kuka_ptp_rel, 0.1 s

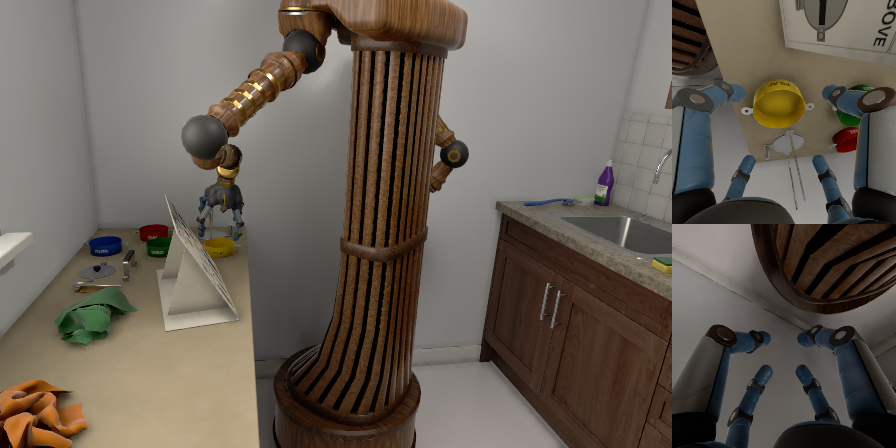R joints -20 -49 1 98 -6 -36 -9, 130 -253 617, 24 1 -97, 81 54 21, 59, tips 0 -40 179, 39 0 178, 0 39 178, -39 0 178. L joints 95 64 -138 133 24 -63 -29, 413 284 919, 33 -11 -94, 0 99 -12, 145, tips 0 82 179, 83 0 179, 0 -83 179, -83 0 179. Torso joints 542. Base. Camera -817 1411 1447, 52 -80 -30, -83 -55 5

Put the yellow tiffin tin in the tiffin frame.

L: PTP_REL {A1 -0.87, A2 -0.23, A3 0.55, A4 -1.09, A5 1.57, A6 0.33, A7 -0.28}
L: GRIP(142.8)
L: SET_thumb({thumb_x 0.0, thumb_y -4.1, thumb_z 0.0})
L: SET_index({index_x -1.4, index_y 0.0, index_z 0.0})
L: SET_middle({middle_x 0.0, middle_y 1.4, middle_z 0.0})
L: SET_ring({ring_x 1.4, ring_y 0.0, ring_z 0.0})
